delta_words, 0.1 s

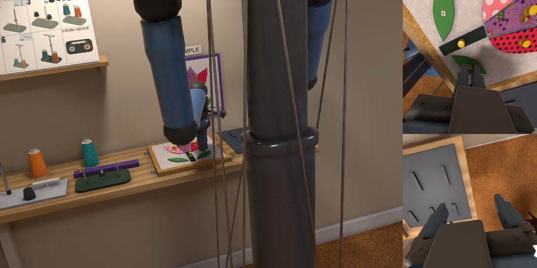R 338 473 1612, 0 100 0, 96 0 26, 94. L -51 559 1359, 0 100 0, 32 0 95, 10. Base. Camera 614, -4 35 94, 99 10 0

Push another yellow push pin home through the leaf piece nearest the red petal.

L down 5 near 1 close 10 B500500500
